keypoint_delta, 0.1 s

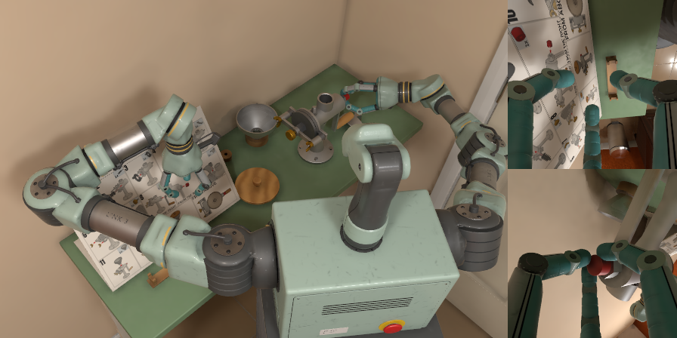R 265 1068 1106, -95 26 19, -22 -9 -97, 11, tips 0 -10 142, 16 5 144, -13 3 144. L -158 1018 743, 0 100 -1, 90 -1 -43, 45, tips 0 30 146, 26 -15 147, -26 -15 147. Base. Camera 1227, 0 79 62, 100 0 0

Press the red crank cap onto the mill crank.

R502500502498498490503500511t500507496i472493483m529494481 L499500500505500497497500501t500500500i500500500m501500500 B500500500
